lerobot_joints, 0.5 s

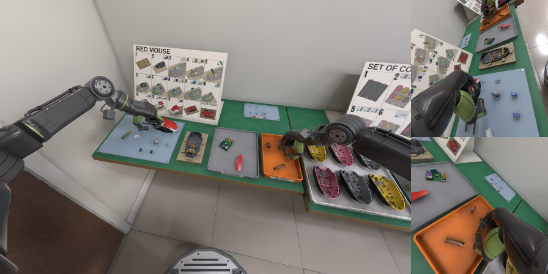R joints 54 70 -64 106 72 -55 28, 468 -306 15, -16 13 -98, 97 19 -14, 2, tips 18 34 107, 19 57 107, 7 44 65, -10 42 58, -21 41 53. L joints 73 46 -72 74 104 -65 -50, 561 214 59, 1 0 -100, -33 94 0, 7, tips 17 -31 107, 18 -63 108, 6 -43 74, -10 -40 66, -21 -39 59. Torso joints 380. Base. Head 0 48. Camera 102 -1 523, 67 0 -74, 0 -100 0
{"right_j1.pos": 54.0, "right_j2.pos": 70.2, "right_j3.pos": -64.0, "right_j4.pos": 106.3, "right_j5.pos": 71.6, "right_j6.pos": -55.4, "right_j7.pos": 27.9, "right_grip.pos": 2, "right_thumb_x.pos": 17.6, "right_thumb_y.pos": 33.7, "right_thumb_z.pos": 106.6, "right_index_x.pos": 18.9, "right_index_y.pos": 56.7, "right_index_z.pos": 107.4, "right_middle_x.pos": 6.6, "right_middle_y.pos": 44.1, "right_middle_z.pos": 64.7, "right_ring_x.pos": -9.7, "right_ring_y.pos": 41.6, "right_ring_z.pos": 57.9, "right_little_x.pos": -21.3, "right_little_y.pos": 40.9, "right_little_z.pos": 52.6, "left_j1.pos": 72.8, "left_j2.pos": 45.6, "left_j3.pos": -72.2, "left_j4.pos": 74.4, "left_j5.pos": 104.3, "left_j6.pos": -65.5, "left_j7.pos": -49.7, "left_grip.pos": 8, "left_thumb_x.pos": 17.3, "left_thumb_y.pos": -30.8, "left_thumb_z.pos": 106.7, "left_index_x.pos": 18.0, "left_index_y.pos": -62.8, "left_index_z.pos": 107.7, "left_middle_x.pos": 6.3, "left_middle_y.pos": -43.2, "left_middle_z.pos": 73.8, "left_ring_x.pos": -10.4, "left_ring_y.pos": -40.3, "left_ring_z.pos": 65.9, "left_little_x.pos": -21.5, "left_little_y.pos": -39.2, "left_little_z.pos": 59.4, "t1.pos": 380.4, "forward.pos": 0.0, "left.pos": 0.0, "turn_left.pos": 0.0, "pan.pos": -0.1, "tilt.pos": 47.9}

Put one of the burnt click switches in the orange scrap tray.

{"right_j1.pos": 53.0, "right_j2.pos": 69.9, "right_j3.pos": -64.4, "right_j4.pos": 105.8, "right_j5.pos": 70.6, "right_j6.pos": -54.1, "right_j7.pos": 28.1, "right_grip.pos": 0, "right_thumb_x.pos": 18.4, "right_thumb_y.pos": 37.5, "right_thumb_z.pos": 104.5, "right_index_x.pos": 19.5, "right_index_y.pos": 52.9, "right_index_z.pos": 105.5, "right_middle_x.pos": 6.6, "right_middle_y.pos": 44.1, "right_middle_z.pos": 64.6, "right_ring_x.pos": -9.9, "right_ring_y.pos": 41.1, "right_ring_z.pos": 58.1, "right_little_x.pos": -20.6, "right_little_y.pos": 40.1, "right_little_z.pos": 53.3, "left_j1.pos": 72.8, "left_j2.pos": 45.7, "left_j3.pos": -72.2, "left_j4.pos": 74.5, "left_j5.pos": 104.3, "left_j6.pos": -65.5, "left_j7.pos": -49.7, "left_grip.pos": 8, "left_thumb_x.pos": 17.3, "left_thumb_y.pos": -30.4, "left_thumb_z.pos": 105.9, "left_index_x.pos": 18.0, "left_index_y.pos": -62.7, "left_index_z.pos": 108.2, "left_middle_x.pos": 6.3, "left_middle_y.pos": -43.3, "left_middle_z.pos": 74.0, "left_ring_x.pos": -10.5, "left_ring_y.pos": -40.4, "left_ring_z.pos": 65.8, "left_little_x.pos": -21.2, "left_little_y.pos": -39.2, "left_little_z.pos": 59.5, "t1.pos": 380.4, "forward.pos": -0.1, "left.pos": 0.1, "turn_left.pos": 0.0, "pan.pos": -0.3, "tilt.pos": 47.8}
